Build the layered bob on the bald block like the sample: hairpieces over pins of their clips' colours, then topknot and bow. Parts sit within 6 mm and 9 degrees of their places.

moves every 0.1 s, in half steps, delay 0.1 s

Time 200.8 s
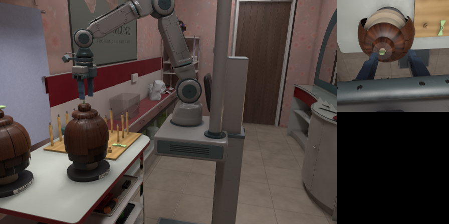C515 R416552508497600500524501597027e494458534

R533540593503502509500
R531558589503502509500
R528574576501502507500
R524586566503500506500
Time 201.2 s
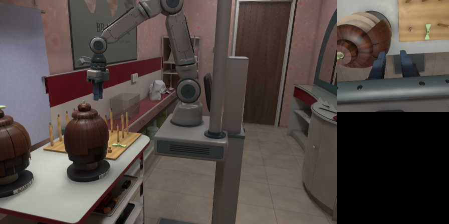C515 R422561524492600501524501597026e500456537

R522592559501500504500
R521594557501500504500
R521594557501502507500
R521594557
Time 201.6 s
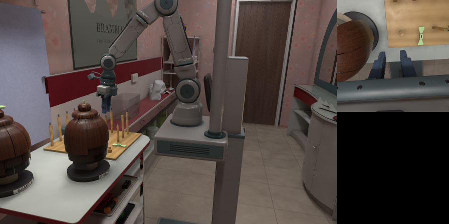C515 R427580536489599502525501597026e495458540

R520592556501500504500
R520594556501500504500
R521594557501500507500
R523594556501502507500
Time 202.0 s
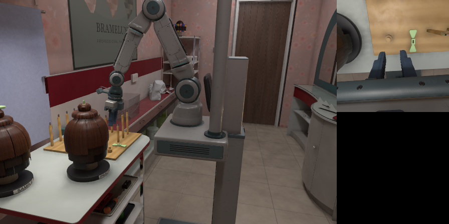C515 R431599548485599503525500597026e483462544

R520592556503502506500
R520588553501500504500
R516572543501500504500
R512550530
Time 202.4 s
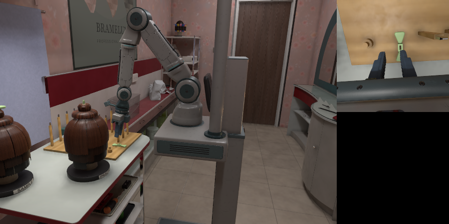C515 R436619560481598504526501597026e463475549

R507526516
hold
hold
hold
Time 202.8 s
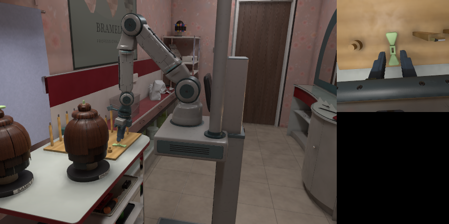C515 R437623562480598505526500597026e460478550

R494522500501502501500e475522485
R490544501e454542483
R492546500e454544486
R496532501
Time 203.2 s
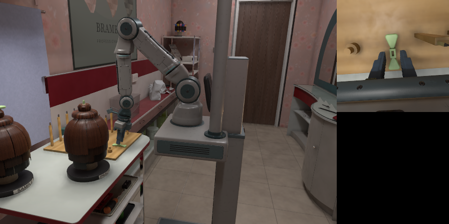C515 R435628562480598506527500596026e456482548

R501514501
hold
hold
R501500499500500500481
hold
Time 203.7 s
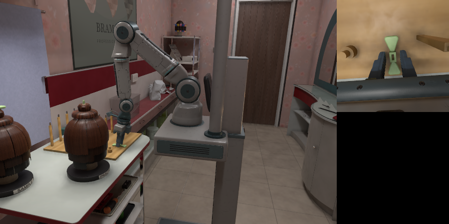C515 R435631562480598506527500596026e452486548

hold
hold
hold
hold
hold
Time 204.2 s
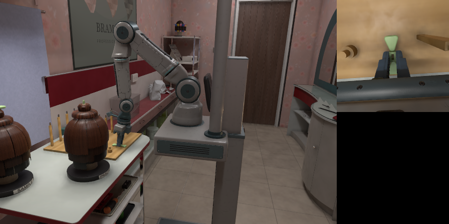C515 R435631562480598506526500596012e452486548

hold
R499474499500502500500
R495448494500506500500
R485424481500518500500
R474416467500528500500
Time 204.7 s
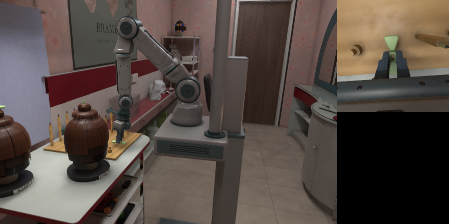C515 R435624561480598506530500596012e456482547

R463412455500536500500
R463412452500538500500
R466412452500538500500
R469412452500538500500
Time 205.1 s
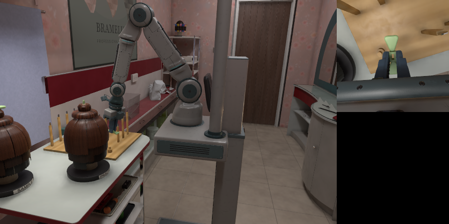C515 R428606552482598511552500585012e470469538

R472412453500540500500
R472412453500540500500
R473412451500538500500
R477412450500538500500
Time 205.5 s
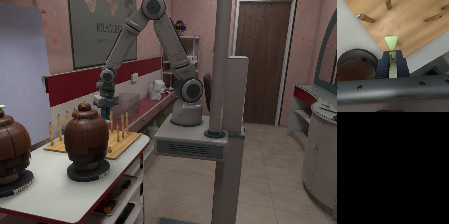C515 R421588542485598515574501567012e483462527

R482412449500538500500
R484412449500538500500
R486412447500538500500
R489414445501540499500
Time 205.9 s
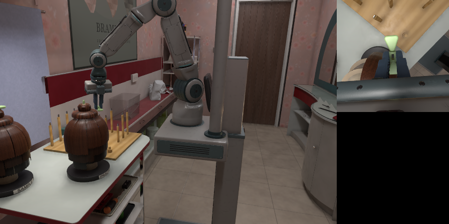C515 R418570531490598518589501545012e493459524

R493422443500540500500
R496432443501538501500
R500446445500538500500
R503458442500538500500
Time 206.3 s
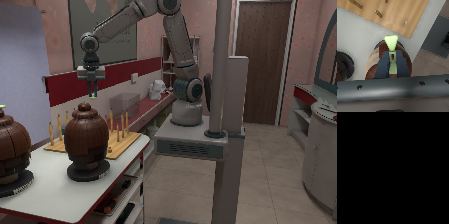C515 R416553518495598520599501516012e497458521

R504476441500538500500
R506488439500538500500
R509498439500540500500
R509502442500538500500
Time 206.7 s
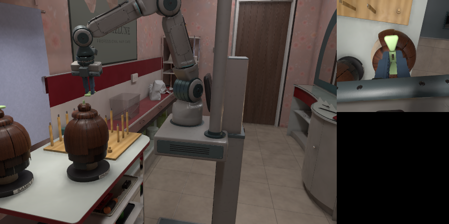C515 R417549508500598521600501492012e496459517

R508508454500528500500
R507512469500518500500
R503510486499510501500
hold
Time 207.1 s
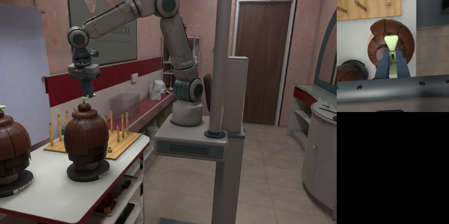C515 R418551499504598521597501474012e494461512

hold
hold
R486500500499500499500
R475500499
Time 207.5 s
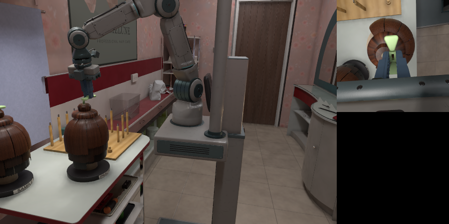C515 R418551499504598520596502473012e493462512

R472500499499500499500
R479502498499498499500
R489502500
R494504500
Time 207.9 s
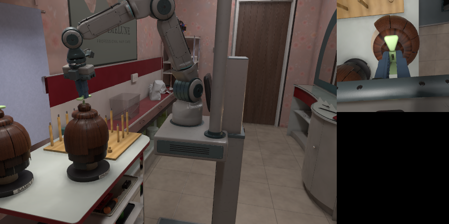C515 R413552498505598519597500474012e490463510

R497508500
R500514500
R500516500
R501516501
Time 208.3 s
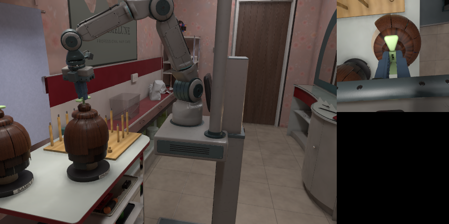C515 R413554498505598519597500474012e489464510

R501516501
R500516500
R500510500
R500504500
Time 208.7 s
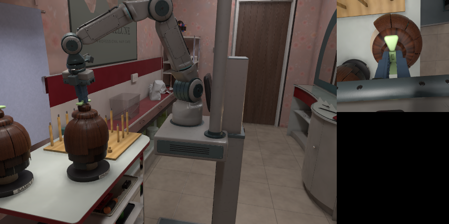C515 R413557498505598519597500474012e488465509

hold
hold
R500500500500500500512
hold
hold
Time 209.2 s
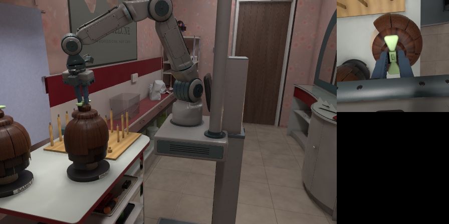C515 R413557498505598519597500474024e488465509

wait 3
R500482500
R503464503500500500540
R514444506500500500540
R528434512500500500540
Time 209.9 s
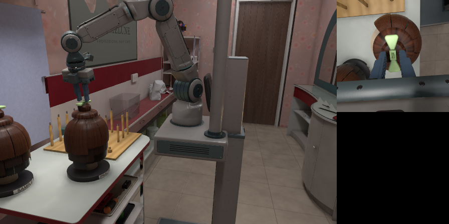C515 R413553499505598519597500474041e490463511

R539430515500500500514
R545434518
R535448514
R524466511
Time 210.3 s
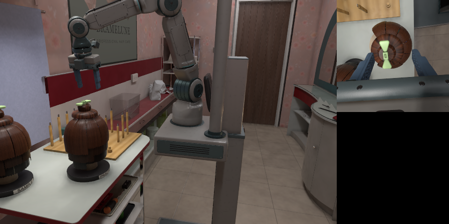C515 R420540501505598519597500474070e498459517

R510484505
hold
R500500500
hold
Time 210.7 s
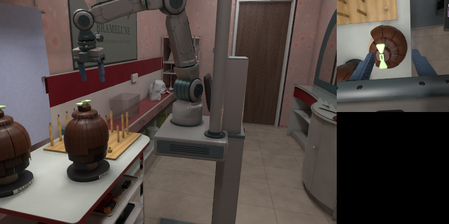C515 R423536502505598519597500474070e501457520

hold
hold
hold
hold
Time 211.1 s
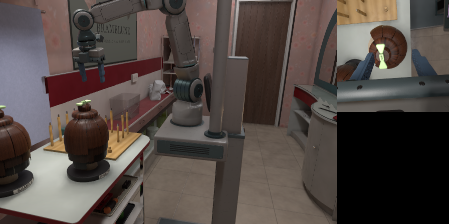C515 R423536502505598519597500474070e501457520

hold
hold
hold
hold
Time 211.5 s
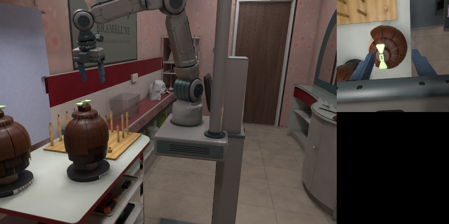C515 R423536502505598519597500474070e501457520

done
